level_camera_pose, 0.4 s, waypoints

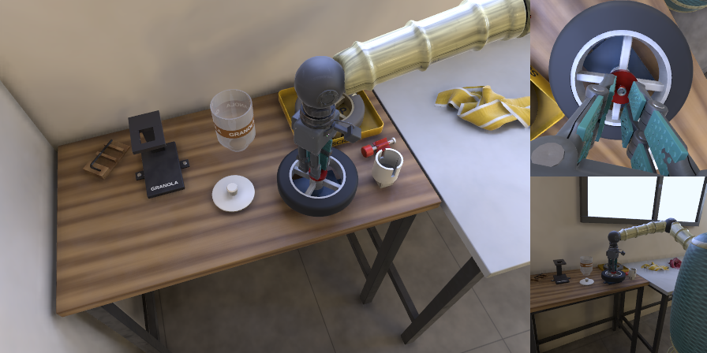R 65 713 518, 0 100 -1, -62 -1 -78, 18. Camera 1612, -5 82 56, 100 6 0
R516678379500600499438499422018

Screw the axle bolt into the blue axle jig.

R516678378500600499490499400000
